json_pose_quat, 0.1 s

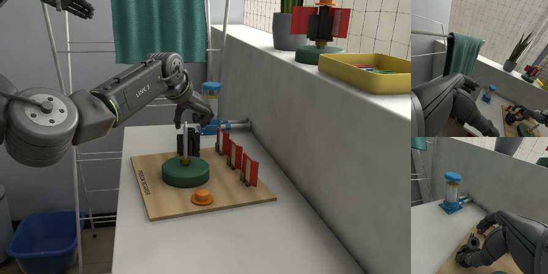R 654 -52 949, -3 38 -93, 100 7 0, 52, tips 13 7 104, 19 71 106, 5 71 105, -8 34 55, -18 33 50. L 431 266 1209, 36 -78 -51, -90 -44 5, 81, tips 13 10 103, 18 -89 104, 3 -89 105, -11 -90 102, -24 -88 86. Base. Camera 354 -866 1257, 36 86 -37, 92 -38 1
{"right": {"position": [0.654, -0.052, 0.949], "rotation": [0.141, -0.671, -0.716, -0.129], "gripper": 0.052, "thumb": [0.013, 0.007, 0.104], "index": [0.019, 0.071, 0.106], "middle": [0.005, 0.071, 0.105], "ring": [-0.008, 0.034, 0.055], "little": [-0.018, 0.033, 0.050]}, "left": {"position": [0.431, 0.266, 1.209], "rotation": [0.281, 0.745, -0.447, 0.408], "gripper": 0.081, "thumb": [0.013, 0.010, 0.103], "index": [0.018, -0.089, 0.104], "middle": [0.003, -0.089, 0.105], "ring": [-0.011, -0.090, 0.102], "little": [-0.024, -0.088, 0.086]}, "base": [0.000, 0.000, 0.000]}

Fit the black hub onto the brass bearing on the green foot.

{"right": {"position": [0.655, -0.052, 0.935], "rotation": [0.140, -0.674, -0.713, -0.130], "ring": [-0.009, 0.034, 0.055], "little": [-0.018, 0.033, 0.051]}, "left": {"rotation": [0.280, 0.745, -0.448, 0.408]}}
